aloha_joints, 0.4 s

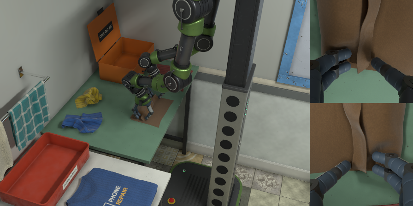R joints -15 0 71 10 -108 15, 357 -131 25, 3 0 -100, 100 0 3, 33, tips 0 -25 145, 12 25 146, -12 24 146. L joints -23 3 68 15 -106 23, 357 77 25, 3 0 -100, -100 0 -3, 31, tips 0 24 145, 12 -24 146, -12 -24 146. Torso joints 829. Base. Camera -278 1647 1401, 27 -75 -60, -94 -34 1
[-0.400, 0.049, 1.188, 0.254, -1.850, 0.394, 0.24, 0.000, 0.024, 0.145, 0.012, -0.024, 0.146, -0.012, -0.024, 0.146, -0.257, 0.000, 1.246, 0.167, -1.888, 0.254, 0.26, 0.000, -0.025, 0.145, 0.012, 0.025, 0.146, -0.012, 0.024, 0.146, 0.829, 0.000, 0.000, 0.000]

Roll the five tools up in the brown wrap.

[-0.404, 0.034, 1.211, 0.257, -1.856, 0.400, 0.16, 0.000, 0.018, 0.144, 0.012, -0.019, 0.146, -0.012, -0.019, 0.146, -0.260, -0.015, 1.266, 0.169, -1.893, 0.258, 0.15, 0.000, -0.018, 0.146, 0.012, 0.018, 0.146, -0.012, 0.017, 0.146, 0.829, 0.000, 0.000, 0.000]
